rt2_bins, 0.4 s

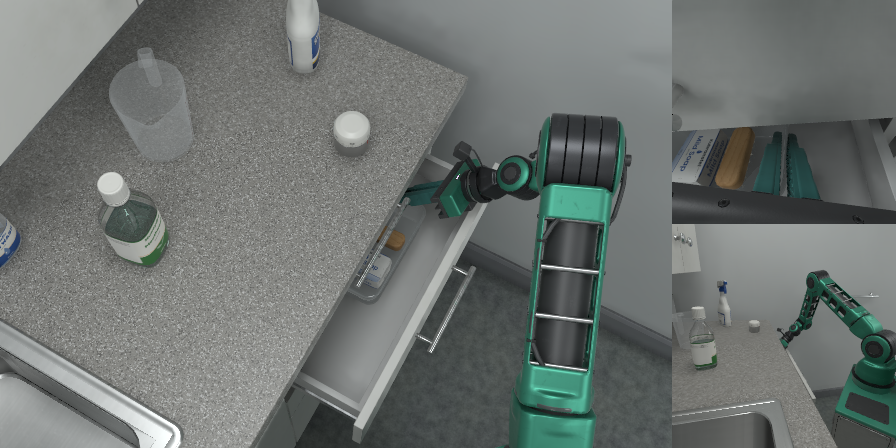R 878 -82 687, 39 65 -65, 64 -70 -32, 8. Camera 219 240 2054, 42 -12 -90, -27 -96 0

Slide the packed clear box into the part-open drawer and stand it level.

0 138 139 116 137 117 128 245
